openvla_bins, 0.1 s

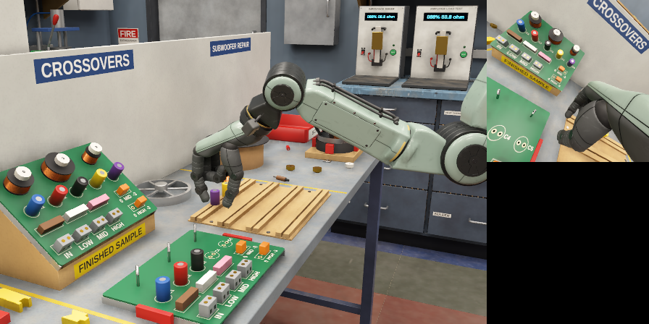R -53 68 1005, -4 95 30, -86 -19 47, 16, tips 19 31 149, 20 82 150, 8 52 87, -13 48 80. Base. Camera 1279, 0 -96 -28

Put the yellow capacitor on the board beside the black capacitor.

131 124 147 128 128 128 36 128 128 128 128 128 128 128 128 128 128 128 128 128 128 128
